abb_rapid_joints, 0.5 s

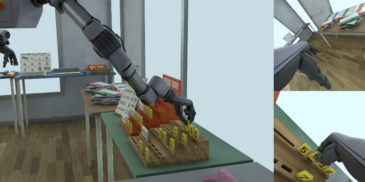R joints -30 47 61 -19 -30 99, 195 -763 141, -8 -27 -96, 50 -84 19, 2, tips 14 37 124, 21 54 125, 5 54 125, -11 40 65, -27 38 58. L joints 24 24 90 24 -77 0, 593 425 346, 0 0 -100, -100 0 0, 96, tips 15 12 123, 26 -105 124, 5 -106 125, -16 -106 122, -40 -102 103. Torso joints 715. Base. Camera -1168 -868 547, 95 24 -19, 24 -97 -2
T_ROB_R: MoveAbsJ [-30.3,47.2,61.3,-19.5,-29.9,99.5], vmax, fine, tool0;
T_ROB_R: g_MoveTo 1.6;
T_ROB_R: Set_thumb [14.4,37.2,124.1];
T_ROB_R: Set_index [21.0,53.9,125.4];
T_ROB_R: Set_middle [5.0,53.7,124.6];
T_ROB_R: Set_ring [-11.4,40.4,64.7];
T_ROB_R: Set_little [-27.1,38.0,58.3];
T_ROB_L: MoveAbsJ [23.8,24.2,89.8,24.3,-76.6,-0.1], vmax, fine, tool0;
T_ROB_L: g_MoveTo 96.0;
T_ROB_L: Set_thumb [15.0,12.0,123.1];
T_ROB_L: Set_index [25.9,-105.4,124.4];
T_ROB_L: Set_middle [5.0,-106.2,125.3];
T_ROB_L: Set_ring [-16.1,-106.3,121.7];
T_ROB_L: Set_little [-39.7,-102.0,103.2];
Set_torso [715.2];
Set_base [0.0,0.0,0.0];

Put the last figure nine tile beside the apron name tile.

T_ROB_R: MoveAbsJ [-43.2,58.1,79.9,-12.8,-42.5,107.9], vmax, fine, tool0;
T_ROB_R: g_MoveTo 0.0;
T_ROB_R: Set_thumb [21.4,77.5,100.5];
T_ROB_R: Set_index [19.0,30.9,113.3];
T_ROB_R: Set_middle [5.0,34.3,112.7];
T_ROB_R: Set_ring [-11.4,40.2,59.3];
T_ROB_R: Set_little [-27.2,38.0,54.7];
T_ROB_L: MoveAbsJ [23.8,24.3,89.8,24.3,-76.6,-0.1], vmax, fine, tool0;
Set_base [0.2,0.1,0.0];
